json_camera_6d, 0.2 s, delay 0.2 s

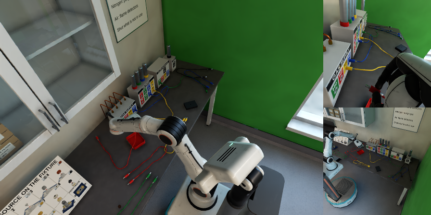R -213 128 1364, -18 44 88, 73 -54 42, 0, tips 24 51 154, 26 79 156, 9 64 88, -15 62 78, -32 60 71. Base. Camera 2049, -7 -67 -73
{"arm": {"position": [-0.213, 0.128, 1.364], "rotation": [-0.661, -0.717, 0.220, 0.728, -0.542, 0.420], "gripper": 0.000, "thumb": [0.024, 0.051, 0.154], "index": [0.026, 0.079, 0.156], "middle": [0.009, 0.064, 0.088], "ring": [-0.015, 0.062, 0.078], "little": [-0.032, 0.060, 0.071]}, "base": [0.000, 0.000, 0.000]}

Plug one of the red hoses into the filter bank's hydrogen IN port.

{"arm": {"position": [-0.212, 0.128, 1.365], "rotation": [-0.661, -0.717, 0.221, 0.727, -0.540, 0.423], "gripper": 0.000, "thumb": [0.028, 0.067, 0.146], "index": [0.029, 0.066, 0.149], "middle": [0.009, 0.064, 0.089], "ring": [-0.015, 0.062, 0.079], "little": [-0.032, 0.060, 0.071]}, "base": [0.001, -0.114, 0.002]}
